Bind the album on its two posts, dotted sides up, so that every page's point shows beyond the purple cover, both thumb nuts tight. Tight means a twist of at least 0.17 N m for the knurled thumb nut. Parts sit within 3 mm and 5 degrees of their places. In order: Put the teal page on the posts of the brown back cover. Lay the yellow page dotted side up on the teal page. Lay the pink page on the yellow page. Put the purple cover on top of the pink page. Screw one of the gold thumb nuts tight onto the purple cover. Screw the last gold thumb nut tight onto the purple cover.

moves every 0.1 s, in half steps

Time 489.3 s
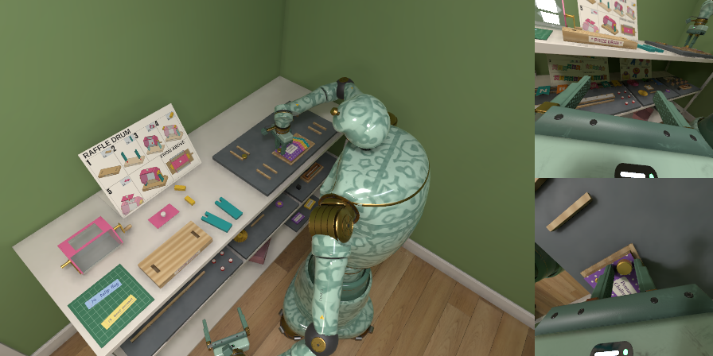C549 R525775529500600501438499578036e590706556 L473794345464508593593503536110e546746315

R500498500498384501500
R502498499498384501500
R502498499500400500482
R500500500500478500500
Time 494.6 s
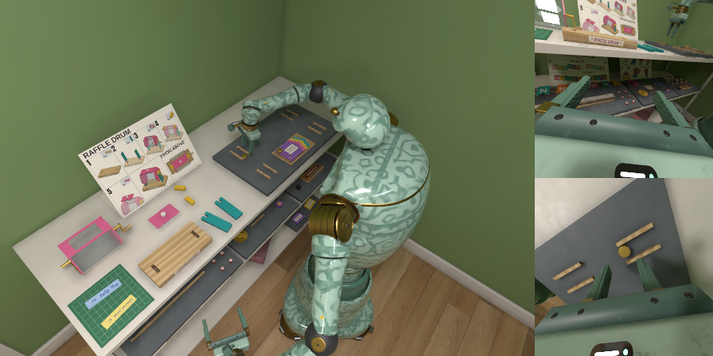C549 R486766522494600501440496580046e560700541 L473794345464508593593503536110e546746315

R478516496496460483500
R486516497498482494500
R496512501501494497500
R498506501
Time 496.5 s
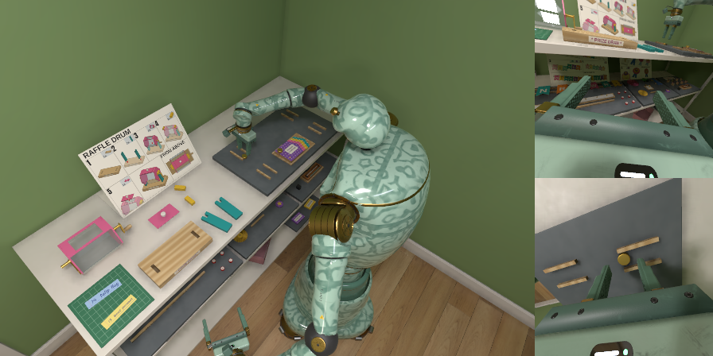C549 R483771521500600500429501571046e553702534 L473794345464508593593503536110e546746315

R503534501501500502500
R503538501
R500532500
R500522500
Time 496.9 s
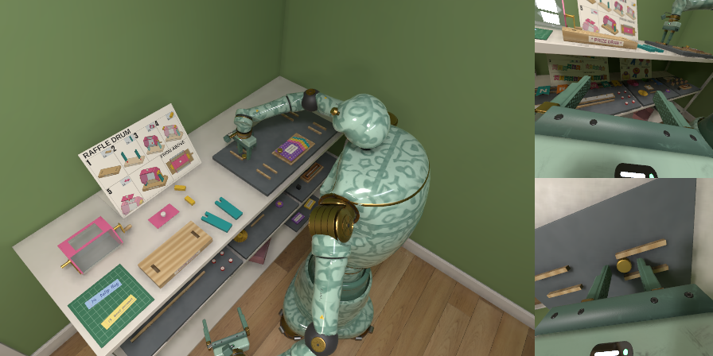C549 R483778521500600500429500571046e553706533 L473794345464508593593503536110e546746315

R500514500
R502506499
R502502499
R502502499500500500472
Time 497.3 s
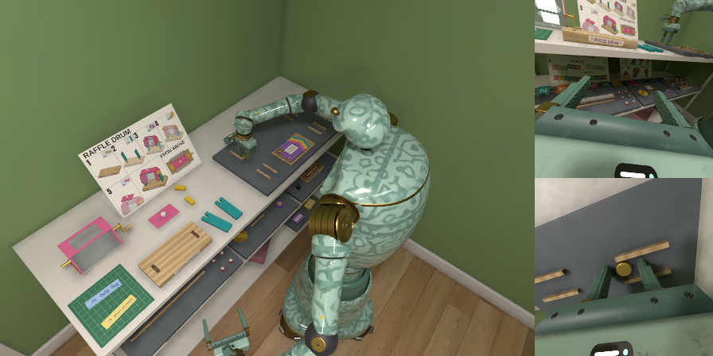C549 R483780521499600500429499571046e553707533 L473794345464508593593503536110e546746315

hold
hold
hold
hold
R500502500500500500493
R500502500500500500504
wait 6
R504480499
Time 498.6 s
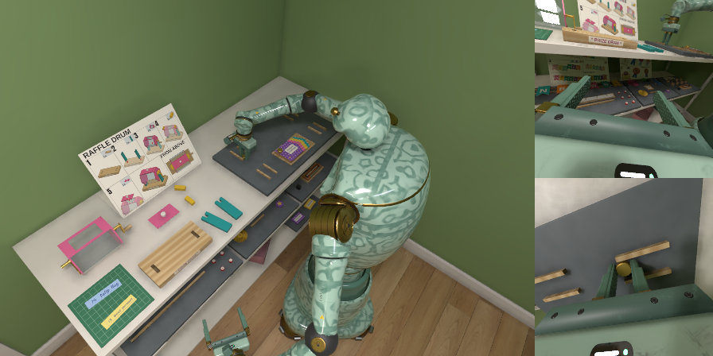C549 R483780521500600500429499571024e553708533 L473794345464508593593503536110e546746315

R512460499500494500500
R530454501500466500500
R548462499500436500500
R558472499500420500500
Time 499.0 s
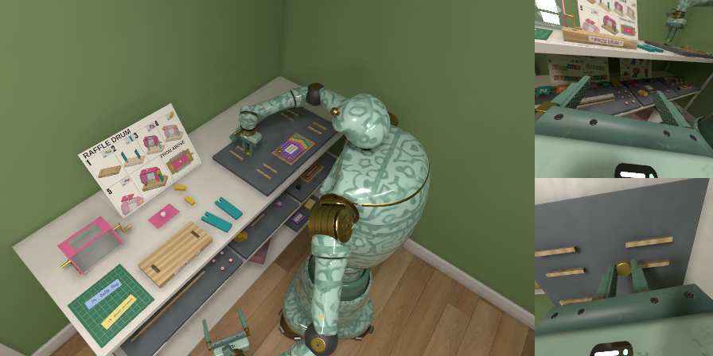C549 R489772521499600501414499551024e558701539 L473794345464508593593503536110e546746315

R559482498499416498500
R562490498499414498500
R564492497499412498500
R564494497499414498500
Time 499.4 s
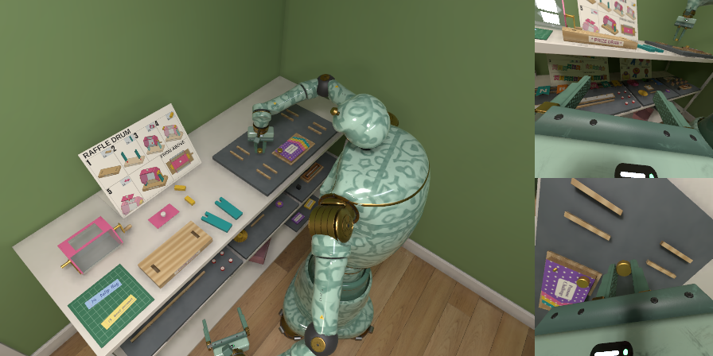C549 R502769521499600500401499488024e568696547 L473794345464508593593503536110e546746315

R562496498500414500500
R562498498500414500500
R562500498502414499500
R562502498502414499500
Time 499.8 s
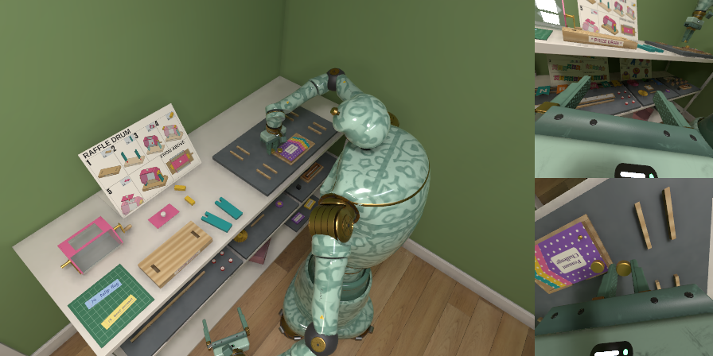C549 R516769520498600500429499429024e578692552 L473794345464508593593503536110e546746315

R561502497499416498500
R557504497499424498500
R549508498500436500500
R535512498500460500500
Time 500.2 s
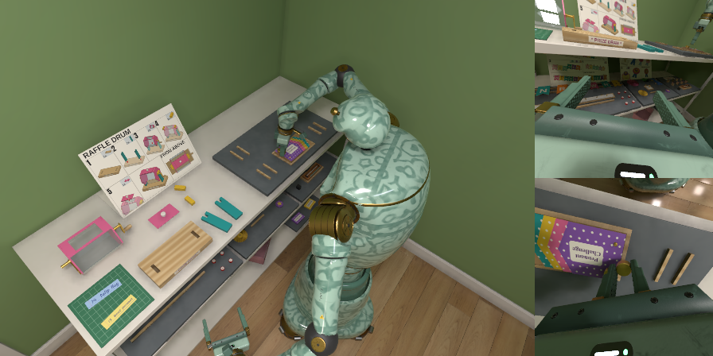C549 R528770520499600500479500402024e587690555 L473794345464508593593503536110e546746315

R522514500500482500500
R510510500
R503504501
R500502500
